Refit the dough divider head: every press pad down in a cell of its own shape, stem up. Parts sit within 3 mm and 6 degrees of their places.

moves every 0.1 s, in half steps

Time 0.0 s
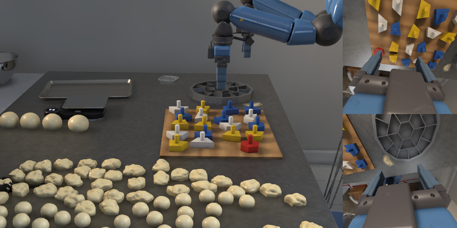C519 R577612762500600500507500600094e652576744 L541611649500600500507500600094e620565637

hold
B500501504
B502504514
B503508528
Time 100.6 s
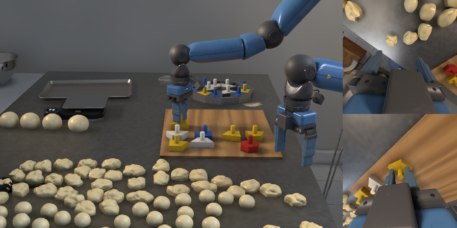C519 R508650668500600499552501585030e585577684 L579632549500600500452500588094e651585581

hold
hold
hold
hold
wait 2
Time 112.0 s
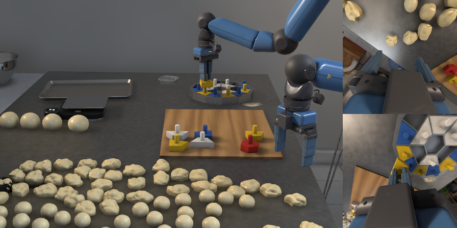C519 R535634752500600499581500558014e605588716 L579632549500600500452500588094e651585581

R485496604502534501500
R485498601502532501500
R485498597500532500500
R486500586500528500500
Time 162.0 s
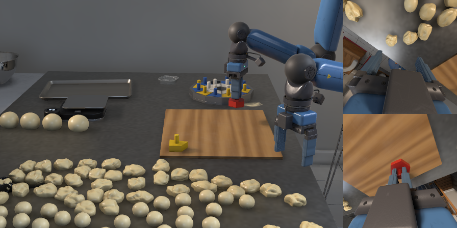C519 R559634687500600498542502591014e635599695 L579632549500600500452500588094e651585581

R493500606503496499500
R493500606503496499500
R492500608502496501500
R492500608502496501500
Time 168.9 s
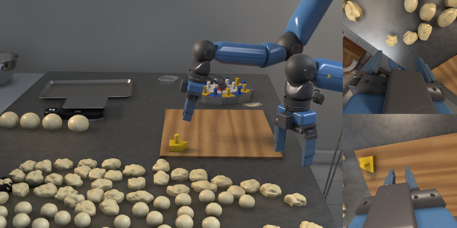C519 R512641645476597499499501600030e601587679 L579632549500600500452500588094e651585581

R469498400501494507500
R468500402501494507500
R470500406500492504500
R476498427500494504500
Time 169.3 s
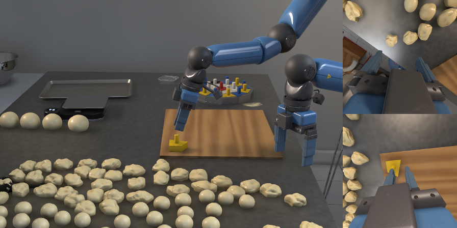C519 R506641624472596498494500600030e592577666 L579632548500600500452500588094e651585581

R485498453
R494500478499498502500
R498498495
hold
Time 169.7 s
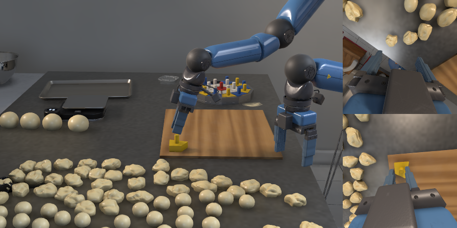C519 R504641619471596498493500600030e589572662 L579632549500600500452500588094e651585581

hold
R499518502
R497534501
R498534499
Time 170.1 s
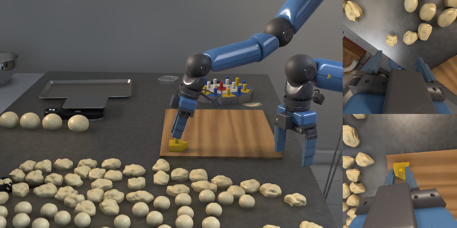C519 R504646620471596498493500600030e588571662 L579632549500600500452500588094e651585581

R498524499500500500477
R500516500
hold
R500500500
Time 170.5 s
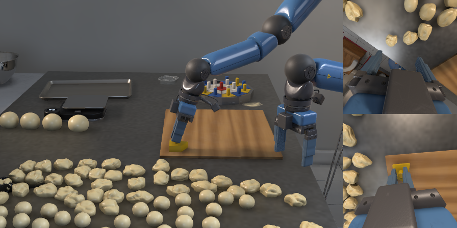C519 R504649619471596498493500600015e586569661 L579632549500600500452500588094e651585581

hold
hold
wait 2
R502472501
R501444503
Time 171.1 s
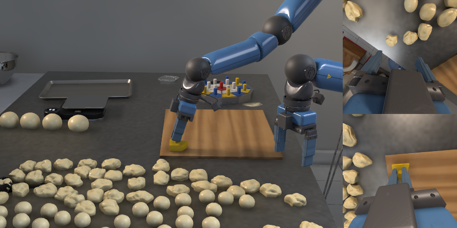C519 R504646619471596498493500600014e587570661 L579632548500600500452500588094e651585581

R503434511
R508440527500498500500
R515460559500496500500
R522480588500494500500
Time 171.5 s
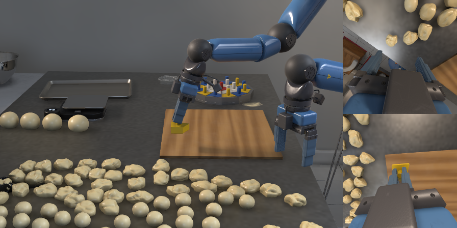C519 R506634626471596497491500600014e593577667 L579632548500600500452500588094e651585581

R525494603500492500500
R526500606500492500500
R527502607500492500500
R527500607500492500500
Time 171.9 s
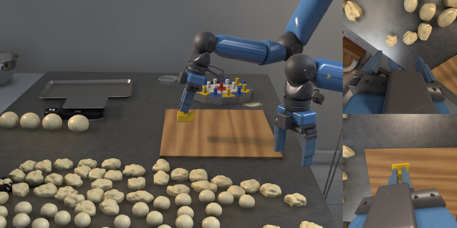C519 R511633649471595495485501599014e603588680 L579632549500600500452500588094e651585581

R526500606501492498500
R526500606503492499500
R526500606502492501500
R526500606500492500500
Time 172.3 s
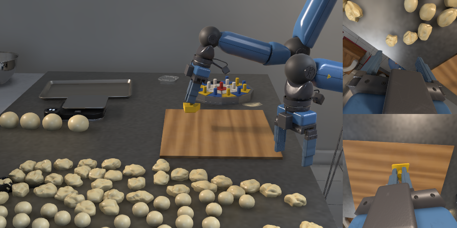C519 R517633673471595493478500598014e611593690 L579632549500600500452500588094e651585581

R527500604500494500500
R527500604500494500500
R527500604501492498500
R526500606501492498500
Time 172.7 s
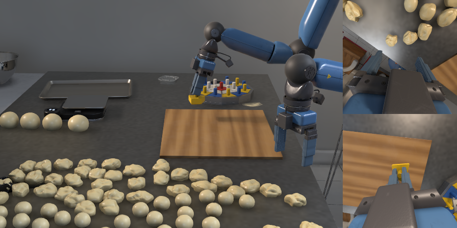C519 R523633697472596491473501596014e617595697 L579632549500600500452500588094e651585581

R526500606502492501500
R526500606502492501500
R527500604500492500500
R527498604500492500500
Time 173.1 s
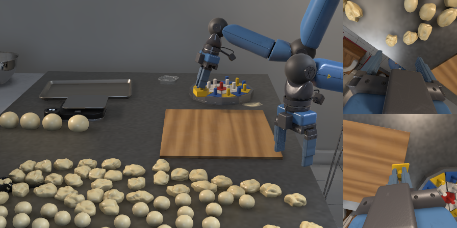C519 R529633720472595489467501594014e619595704 L579632549500600500452500588094e651585581

R527498604503494499500
R526500606501494498500
R526500606500492500500
R527500607502492501500
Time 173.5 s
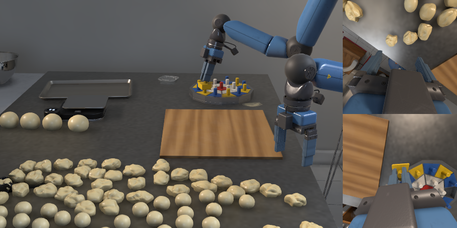C519 R534633744473595488461501592014e618594711 L579632549500600500452500588094e651585581

R527498604502492501500
R527498604501492498500
R527498604501492498500
R526498606500494500500
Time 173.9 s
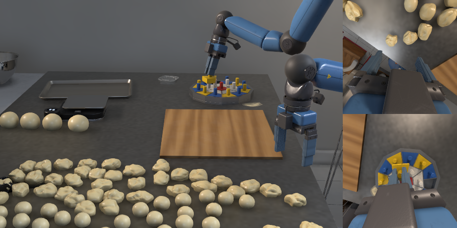C519 R540633767474596486455501589014e614590723 L579632549500600500452500588094e651585581

R526500606500494500500
R527500604502492501500
R525498599503492499500
R523500586503494499500
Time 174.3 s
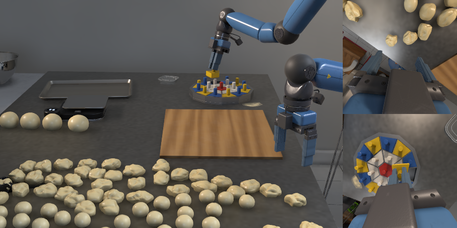C519 R546634790475596485450501587014e611582737 L579632549500600500452500588094e651585581

R515510559
R509522533500498500500
R505534512
R502540501
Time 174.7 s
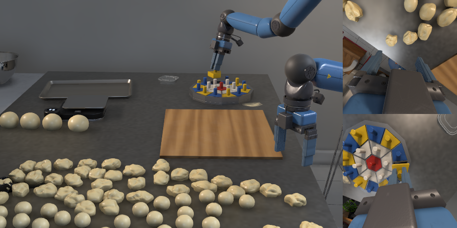C519 R548638799475596484448501585014e610577744 L579632549500600500452500588094e651585581

R498530499
R498512499
R500502500
hold
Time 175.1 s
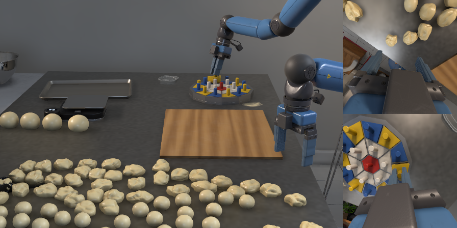C519 R548643799475596484448500586014e610577744 L579632549500600500452500588094e651585581

hold
hold
R499500497500498500500
R497502496
R497506496500498500500
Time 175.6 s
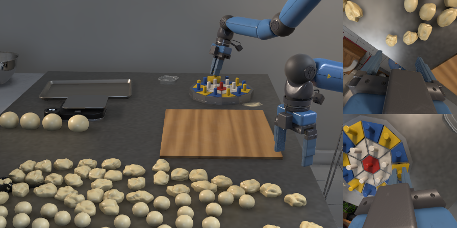C519 R548643799475596484447501585014e609577744 L579632549500600500452500588094e651585581

R498508499
R500510500
R500510500
R501512498
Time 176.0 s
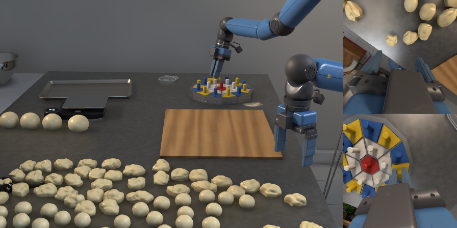C519 R548645798475596484447501585014e609577744 L579632549500600500452500588094e651585581

R500510500
R500512500
R500510500
R500508500500500500517
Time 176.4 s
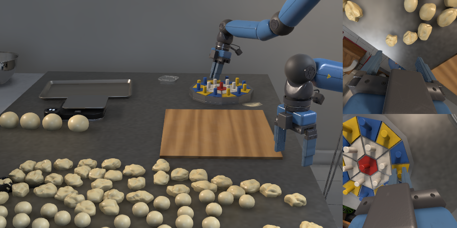C519 R548648799475596484447501585014e609576745 L579632549500600500452500588094e651585581

R500506500
hold
hold
hold
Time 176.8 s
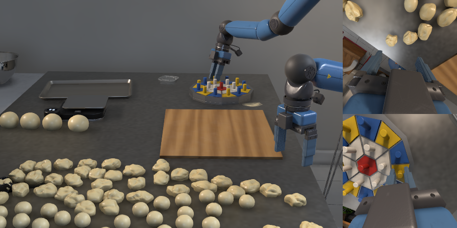C519 R548649799475596484447500585031e609576745 L579632549500600500452500588094e651585581

hold
R500500500
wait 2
R500470500
R503442499
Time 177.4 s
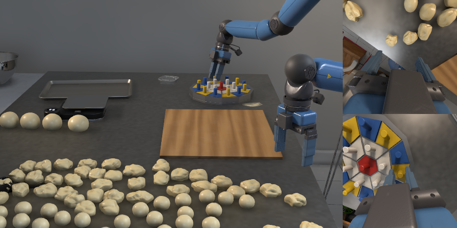C519 R548646799475596484447500585031e609577744 L579632549500600500452500588094e651585581

R520444493
R539458487
R562466480
R576470474
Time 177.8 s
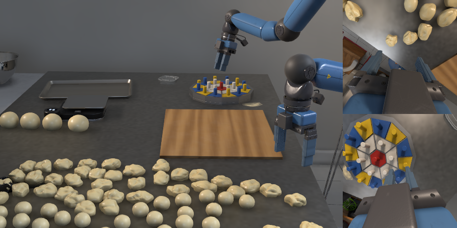C519 R556636796475596484447500585031e615583739 L579632549500600500452500588094e651585581

R585484472
R585496472
R585500472
R585500472
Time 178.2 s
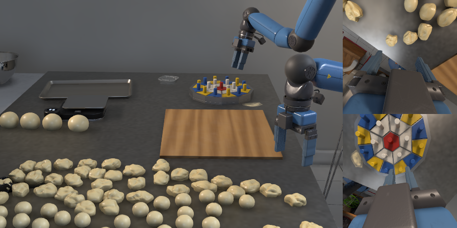C519 R574633790475596484447500585031e626591730 L579632549500600500452500588094e651585581

R585502472
R581502474
R565500479
R543500485
